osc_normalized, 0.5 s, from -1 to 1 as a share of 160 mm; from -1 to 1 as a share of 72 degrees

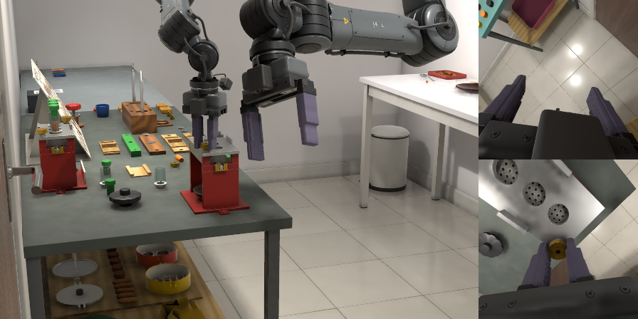R 312 -107 172, 0 0 -100, -56 83 0, 26. L 527 494 328, 18 44 -88, 29 -88 -38, 94. Base. Camera 1136 1326 593, -52 -81 -27, -84 54 0

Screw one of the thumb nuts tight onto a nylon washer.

[0.000, -0.004, -0.001, 0.002, -0.005, -0.496, 0.13, 0.000, 0.000, 0.000, 0.000, 0.000, 0.000, -1.00, 0.000, 0.000, 0.000]
